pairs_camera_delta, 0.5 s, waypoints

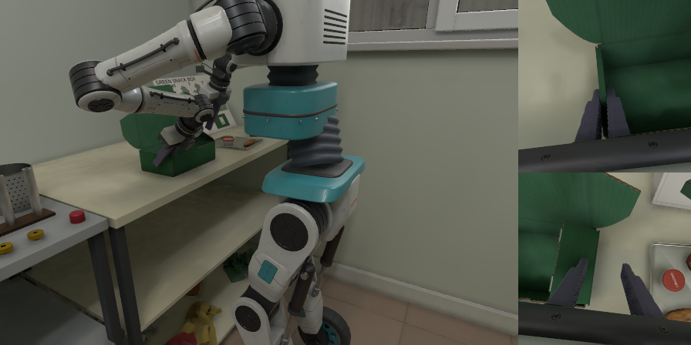R -206 -165 1251, -38 77 51, 50 -29 82, 55. L -317 -35 1078, -61 55 57, 49 -30 82, 9. Base. Camera 1143, -1 -94 -33

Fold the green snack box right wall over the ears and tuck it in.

R: position x=-9 y=+64 z=-7 rotation rx=+8.4 ry=-4.9 rz=+13.7 | L: position x=+0 y=+1 z=+1 rotation rx=+0.0 ry=+0.1 rz=+0.0 grip=-9 | base forward=+0 left=+0 turn_left=+0.0
